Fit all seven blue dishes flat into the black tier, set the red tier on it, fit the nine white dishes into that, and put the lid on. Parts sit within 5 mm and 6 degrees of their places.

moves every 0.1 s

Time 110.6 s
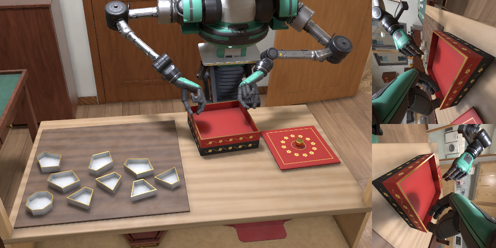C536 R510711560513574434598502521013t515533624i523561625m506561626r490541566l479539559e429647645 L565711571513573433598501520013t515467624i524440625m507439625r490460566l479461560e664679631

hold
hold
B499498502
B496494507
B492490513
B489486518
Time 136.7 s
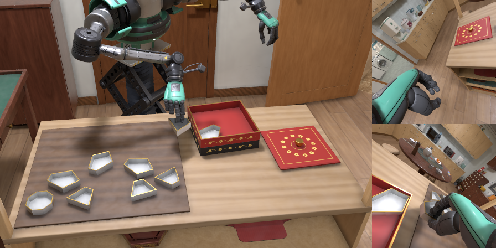C536 R498712550499598480500480402000t516540624i524553625m508552625r490543556l478541551e418644564 L594687668500600500422500562013t515467624i524440625m507439625r490460566l478461560e550657763

R546499538501510500500
R543500536500510500500
R538500531500508500500
R528502523500506500500
R518505515500504500500i498492497m497490494
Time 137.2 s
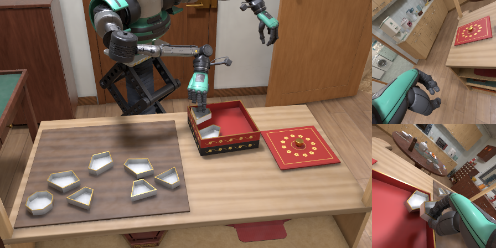C536 R517712566496598481486481403000t516540624i524553625m508552625r490543556l478541551e447648570 L594687668500600500422500562013t515467624i524440625m507439625r490460566l478461560e550657763

R509506508
Re505499502
R500500500500500499500m499491495
hold
hold
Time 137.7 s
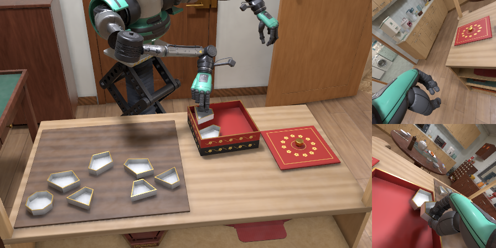C536 R521714569496598481483481403000t515540624i524553625m505552625r490543556l478541551e451648571 L594687668500600500422500562013t515467624i524440625m507439625r490460566l478461560e550657763

R499501500498498500500
R499503500497496500500
R499504501496496500500
R499505501496496500500
R499507501
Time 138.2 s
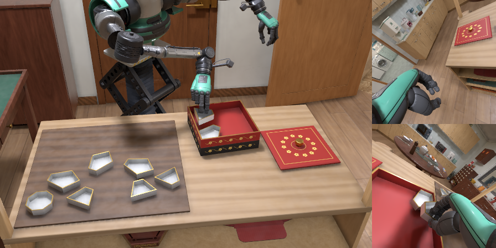C536 R520715569497597476488476404000t515540624i524553625m505552625r490543556l478541551e451649571 L594687668500600500422500562013t515467624i524440625m507439625r490460566l478461560e550657763

R499509500
R499511500
R500513500
R500514500
R500513499
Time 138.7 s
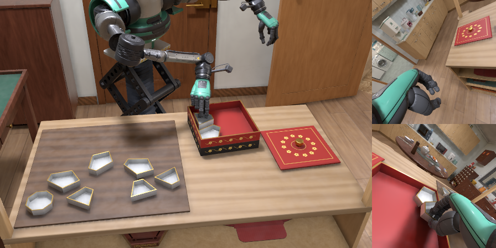C536 R520722569498597476489476404000t515540624i524553625m505552625r490543556l478541551e451652572 L594687668500600500422500562013t515467624i524440625m507439625r490460566l478461560e550657763

R498510497
R496507495
R497504495e498498499
R499502498i498490496m501492496
hold
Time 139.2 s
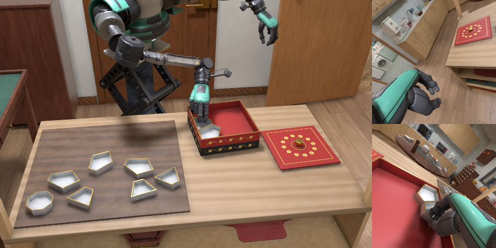C536 R519725567498597476489476404000t515540624i524553625m506553625r490543556l478541551e451653572 L594686668500600500422500562013t515467624i524440625m507439625r490460566l478461560e550657763

hold
hold
R500500500t501514495i498493497m499493497
Rt500505498i499498499m499498499
Rt500499500i500501500m500501500
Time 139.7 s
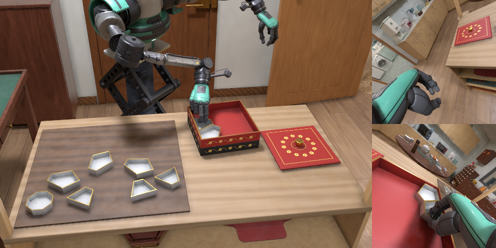C536 R519726568498597476489476404000t516540624i525553625m507553625r490543556l478541551e451653572 L594687668500600500422500562013t515467624i524440625m507439625r490460566l478461560e550657763

Rt500499500i500501500m500501500
Rt500498500i500502500m500502500
Rt500498500i500502500m500502500
Rt500495500i500506500m500506500r500499501l500499501
Rr500499504l501498503
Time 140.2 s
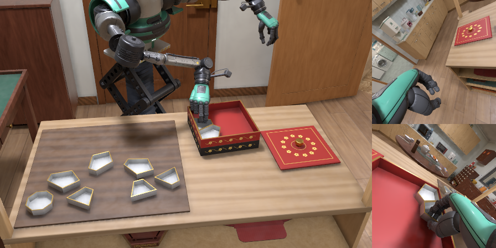C536 R519725568498597476489476404005t516536624i525556625m507556625r490543556l478541551e451653572 L594687668500600500422500562013t515467624i524440625m507439625r490460566l478461560e550657763

Ri499503500l501498505
Ri499501500r500499507
R499498500m499501500
R499491500t499500500r500499504l500500502
R499483499r500500502
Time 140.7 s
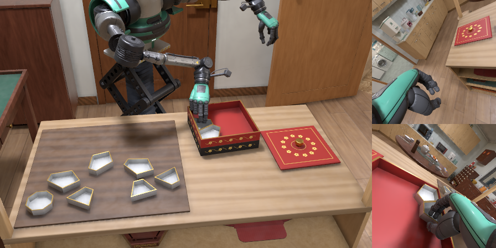C536 R519724568498597476489476404013t515533624i524561625m506561626r490540565l479539556e450652571 L594687668500600500422500562013t515467624i524440625m507439625r490460566l478461560e550657763

R494474496l500500502
R485471491500501500500r500500501
R471479482502503499500l501500502e467486488
R460491474504504499500e456490487
R453498470505504500500e446495488
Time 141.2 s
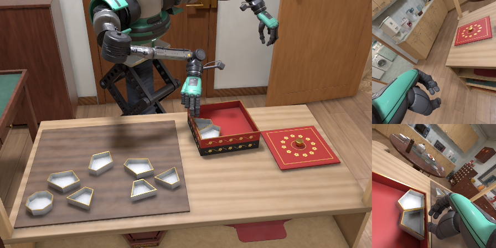C536 R509714561498598478485478404013t515533624i524561625m506561626r490540566l479539559e437646567 L594687668500600500422500563013t515467624i524440625m507439625r490460566l478461560e550657763

R452500470506504500500e444497492
R453500470506504499500e446498497
R453500471505504499500e446499501
R453499470505504499500
R453499470505504500500
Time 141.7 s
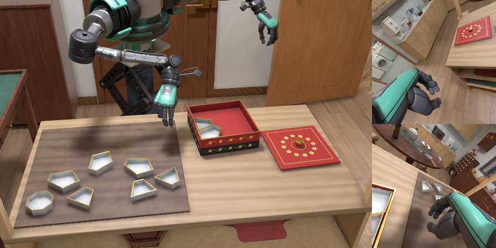C536 R484714545498599488478488403013t515533624i524561625m506561626r490540566l479539559e409646565 L594687668500600500422500562013t515467624i524440625m507439625r490460566l478461560e550658763

R453500470505504500500
R453500470505504499500
R453500470505504499500
R453499470505504499500
R453499470504504499500
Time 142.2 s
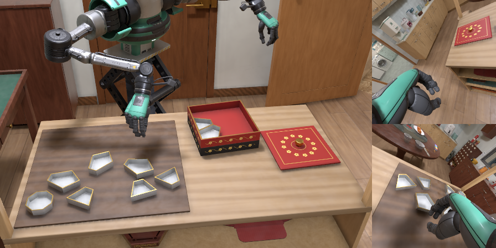C536 R460714530499600498471498404013t515533624i524561625m506561626r490540566l479539559e385648573 L594687668500600500422500562013t515467624i524440625m507439625r490460566l478461560e550657763

R453499470504504498500
R453500470505504498500
R453500470505504499500
R453500470505504499500
R453500470504504498500e487504513
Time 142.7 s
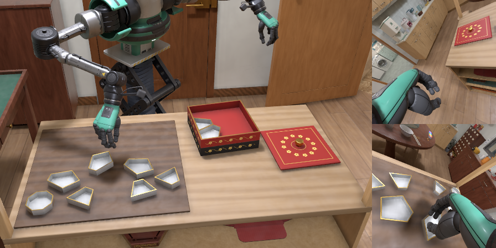C536 R438714516501600506465506406013t515533624i524561625m506561626r490540566l479539559e373649581 L594687668500600500422500562013t515467624i524440625m507439625r490460566l478461560e550658763

R453502470504504498500e491505510
R455505472504503499500e495504505
R469516480505502498500
R484528489504501498500
R496527496502501499500
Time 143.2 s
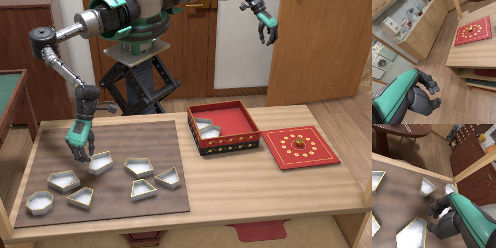C536 R418720503506599516461517409013t515533624i524561625m506561626r490540566l479539559e371650583 L594686668500600500422500562013t515467624i524440625m507439625r490460566l478461560e550657763

R500519499
R501509501
hold
hold
hold
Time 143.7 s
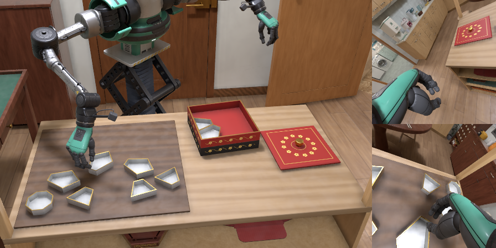C536 R417725503506599516460517410013t515533624i524561625m506561626r490540566l479539559e372650582 L594687668500600500422500562013t515467624i524440625m507439625r490460566l478461560e550657763

R501505500500499500500
R503510500
R503517500501499500500
R503520499
R502518499500499501500
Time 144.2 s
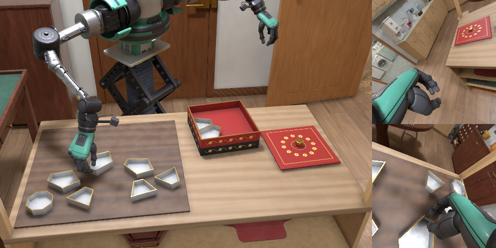C536 R418732503505598517462518409013t515533624i524561625m506561626r490540566l479539559e374650580 L594687668500600500422500562013t515467624i524440625m507439625r490460566l478461560e550657763

R501511500
R500505500
hold
hold
hold
Rt500504500i500495500m500495500
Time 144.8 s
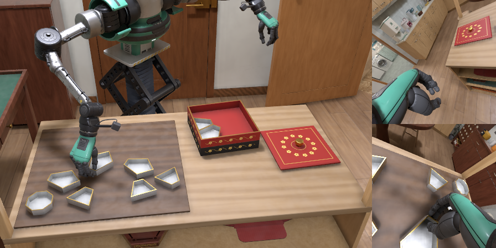C536 R419735503505598517462517409013t515533624i524561625m506561626r490540566l479539559e376650579 L594687668500600500422500562013t515467624i524440625m507439625r490460566l478461560e550657763

hold
Rt500504500i500494500m500494500
Rt500504500i500494500m500494500
Rt500504500i500494500m500494500
Rt500501500i500498499m500498499
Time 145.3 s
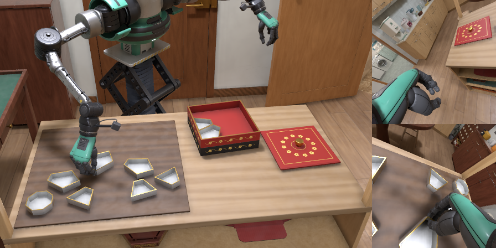C536 R419735503505599517462517409001t515537625i524553626m506553626r490540566l479539559e376650579 L594687668500600500422500562013t515467624i524440625m507439625r490460566l478461560e550657763

Rt501508497i499496498m500497497r500500499l500500499
R500500501t502516494i498493497m499494496r500500497l500500498
Rt503522491i498493496m499492496l501500497
Ri498494496r500500497
Rt503522491i498493496m500492496r500500497l501501497
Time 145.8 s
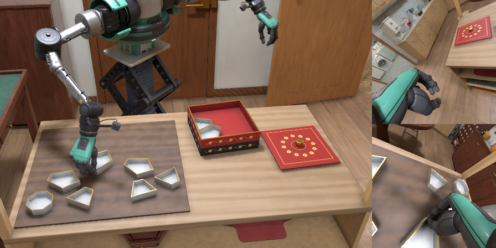C536 R419735503505599517462517409000t514538624i524551626m506552625r490540563l479539556e375650579 L594687668500600500422500562013t515467624i524440625m507439625r490460566l478461560e550657763

Rr500500497
R500495500t503521492i497490496r500500497l500500498
R500487500r500500497l500500498
R500476500
R499465500
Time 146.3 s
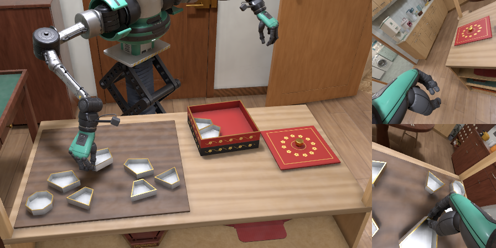C536 R419728503505599516462517409000t515539624i524552626m507552625r490540559l479540553e374650581 L594687668500600500422500562013t515467624i524440625m507439625r490460566l478461560e550657763

R504457503500499500500r500501498l500501498
R511453507500496499500
R523463514501492500500
R536480521501487500500r500501499l500501499e502502500
R546494527501484500500
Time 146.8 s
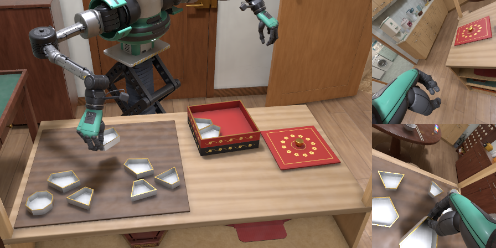C536 R430712509503598517475517405000t515539624i524552626m507552625r490541557l478541551e371650583 L594687668500600500422500562013t515467624i524440625m507439625r490460566l478461560e550657763

R549499529500482500500
R550499529500482500500m499492497r499502499
R549499529501483500500
R549499529501483500500
R549500529500483500500
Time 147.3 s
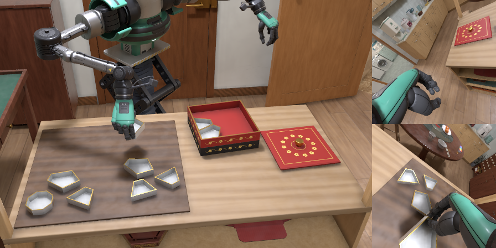C536 R452711523497598517502517402000t515539624i524552626m507552625r490543556l478542550e377649578 L594686668500600500422500562013t515467624i524440625m507439625r490460566l478461560e550658763

R549500529500483499500
R548499529501483499500
R548499529501483500500e526493484
R548499529500482500500e529491485
R549498528500483500500
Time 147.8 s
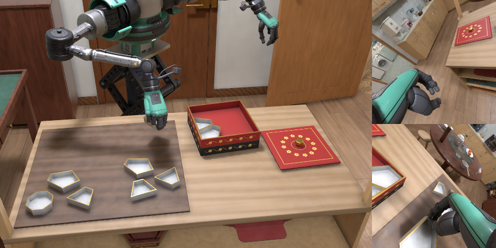C536 R480712539491598515535517408000t515539624i524552626m507552625r490543556l478542550e390646571 L594686668500600500422500562013t515467624i524440625m507439625r490460566l478461560e550657763

R548500529500483500500
R549499529500483499500
R548499529500483499500
R548499529501483500500
R548499529501483500500e542495494
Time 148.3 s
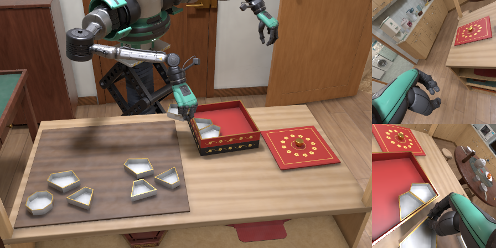C536 R505712555487598513561518423000t515539624i524552626m507552625r490543556l478542550e409644565 L594687668500600500422500562013t515467624i524440625m507439625r490460566l478461560e550657763

R548499529500483500500e543493497
R548499529500483499500
R545499528500484499500
R539500524500486500500
R529502518500489500500
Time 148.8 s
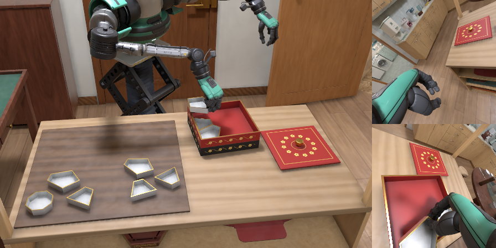C536 R527712568483598509580519443000t515539624i524552626m507552625r490543556l478542550e430642565 L594687668500600500422500562013t515467624i524440625m507439625r490460566l478461560e550657763

R518506511500493499500
R508507505500497499500
R502504501
hold
hold
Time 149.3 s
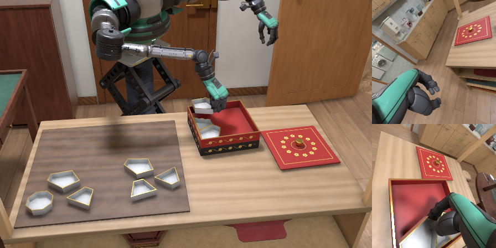C536 R531714570484598508583518447000t515539624i524552626m507552625r490543556l478542550e435644566 L594687668500600500422500562013t515467624i524440625m507439625r490460566l478461560e550657763

hold
R501503500500500503500
R502507499500500506500
R502510500500500506500e512500503
R501510500e507500502
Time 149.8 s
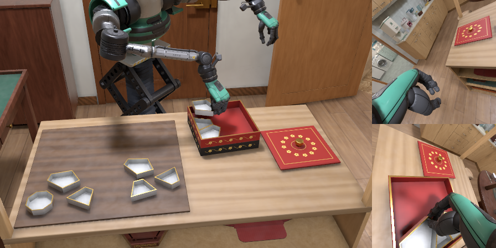C536 R531717570478597508582523447000t515539624i524552626m507552625r490543556l478542550e439644567 L594687668500600500422500562013t515467624i524440625m507439625r490460566l478461560e550657763

R500511500i498491496e504502501
R499513500e501505500
R499514500e501507500
R499513500e500505500
R496510500e499502500
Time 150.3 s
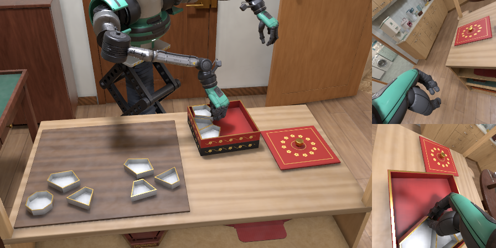C536 R531724570478597508581523447000t515539624i524552626m507552625r490543556l478542550e440646567 L594687668500600500422500562013t515467624i524440625m507439625r490460566l478461560e550657763

R492508501
R493504501
R496503501
hold
R500500500
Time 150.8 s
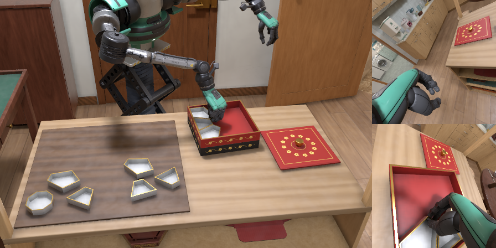C536 R529726570478597508581523447000t515539624i524552626m507552625r490543556l478542550e438647567 L594687668500600500422500562013t515467624i524440625m507439625r490460566l478461560e550657763

hold
hold
hold
hold
R499500500
hold
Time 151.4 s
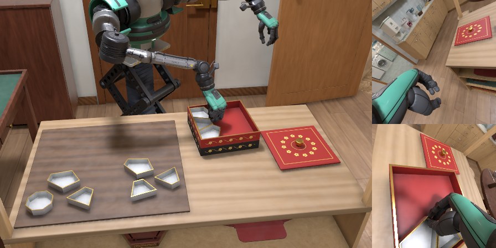C536 R529726570478597508581523447000t515539624i524552626m507552625r490543556l478542550e438647567 L594687668500600500422500562013t515467624i524440625m507439625r490460566l478461560e550657763

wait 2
Rt501511496i499495498m499496498
Rt499500500i500499500m500499500
Rt500499500i500501500m500501500
Rt500499500i499502500m500502500
Rt500499500i500502500m500502500
Rt500498500i500503500m500503500
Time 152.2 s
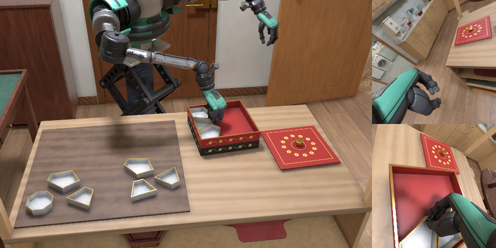C536 R529726570478597508581523447003t515536625i524554626m507554626r490543556l478542550e438647567 L594687668500600500422500562013t515467624i524440625m507439625r490460566l478461560e550657763

Rt500495500i500507500m500508500r500498504l500499503
Rt500496500m500506500r500499504
Rt500498500i500504500r500498507l501498506
Rr500500504l501499503
R500495500r500501503
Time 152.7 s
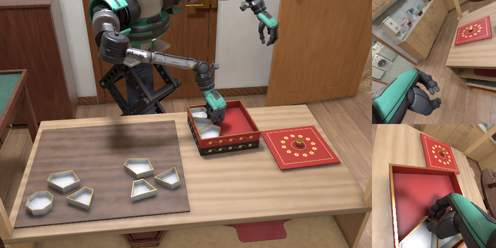C536 R528726570478597508581523447014t515532625i524561626m507561626r490541562l479540556e438647567 L594687668500600500422500562013t515467624i524440625m507439625r490460566l478461560e550657763

R500487500r500500502l500500502
R498477496r500500502
R495469490500501500500
R489472476499503499500r500499501l500500502
R483484461499505498500r500499501
